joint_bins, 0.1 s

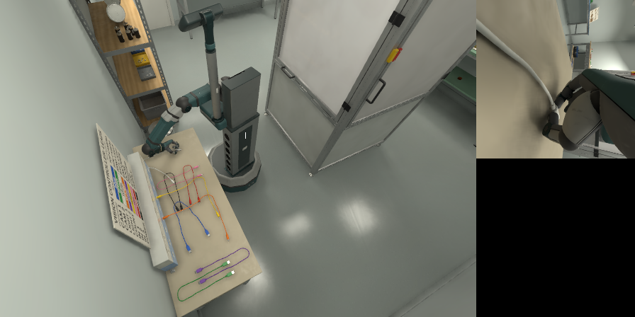R joints -92 78 47 110 126, 21 474 2, -47 -48 -74, 68 -73 5, 2, tips 17 33 106, 19 58 108, 7 43 69. Torso joints 621. Base. Camera -930 722 1283, 41 -35 -84, -64 -77 1

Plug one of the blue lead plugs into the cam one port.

128 125 130 128 128 1 128 128 127 128 127 127 128 128 127 128 128 128 128
